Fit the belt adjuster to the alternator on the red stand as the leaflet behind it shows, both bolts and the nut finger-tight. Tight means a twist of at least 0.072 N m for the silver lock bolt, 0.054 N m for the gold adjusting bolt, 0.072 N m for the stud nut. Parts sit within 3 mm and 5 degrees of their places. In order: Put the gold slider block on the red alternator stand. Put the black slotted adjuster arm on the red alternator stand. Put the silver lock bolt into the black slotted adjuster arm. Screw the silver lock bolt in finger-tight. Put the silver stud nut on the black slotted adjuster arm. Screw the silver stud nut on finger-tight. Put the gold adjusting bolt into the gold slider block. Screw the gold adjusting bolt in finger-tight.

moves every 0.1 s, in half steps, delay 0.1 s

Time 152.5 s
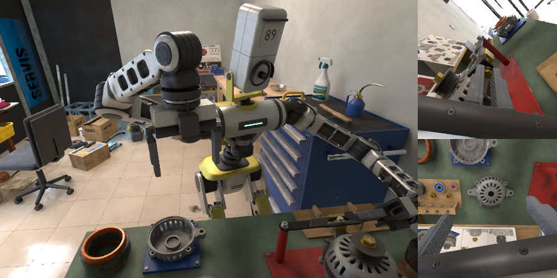C525 R490560347500600500594500535110e441536390 L599616368401502487495588548011e647607447

L501500498500500500500
hold
hold
L501500498543498505514e507486499
L501500498589498511509
L501500498603498512500
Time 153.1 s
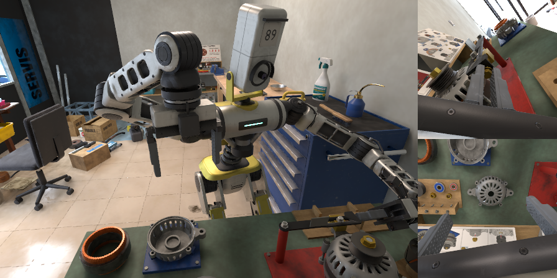C525 R490560347500600500594500535110e441536390 L599616368401502487492568573025e648605446

L500500500603498512500
L500500500603496512500
L500500500589498511480e507480499
L500500500516500502500
L498500499438500492500
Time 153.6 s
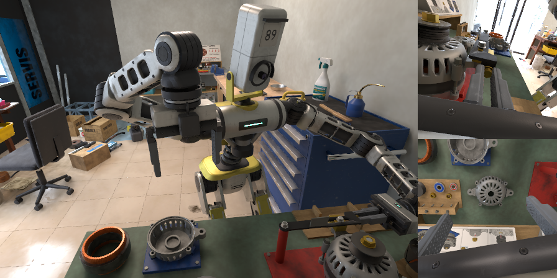C525 R490560347500600500594500535110e441536390 L599617368401502487487504599011e650601446

L498500499403502488500
L498500499397502488500e493516501
L498500499395502487500
L498500499403502488500
L498500499440502493500
